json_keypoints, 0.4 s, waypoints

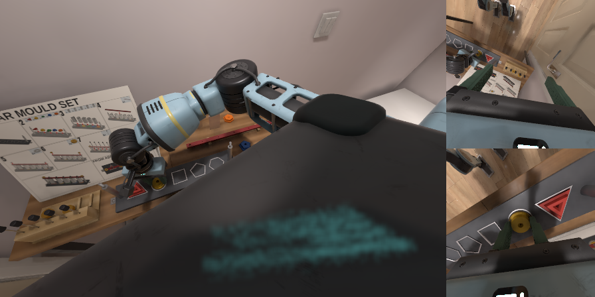R 424 25 36, 0 0 -100, 49 87 0, 38. L 297 314 458, 0 0 -100, 0 100 0, 110. Base. Head -36 55. Camera 114 -42 547, 47 -33 -82, -58 -81 0
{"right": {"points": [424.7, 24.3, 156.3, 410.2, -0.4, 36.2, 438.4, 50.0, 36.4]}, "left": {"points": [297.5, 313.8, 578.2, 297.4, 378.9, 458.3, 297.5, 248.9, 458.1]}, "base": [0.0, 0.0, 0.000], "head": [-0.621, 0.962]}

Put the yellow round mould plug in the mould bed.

{"right": {"points": [424.7, 24.6, 152.0, 412.8, 4.1, 31.9, 436.3, 46.1, 32.0]}, "left": {"points": [297.3, 313.8, 578.1, 297.2, 378.9, 458.2, 297.3, 248.9, 458.1]}, "base": [0.1, 0.0, 0.000], "head": [-0.619, 0.962]}
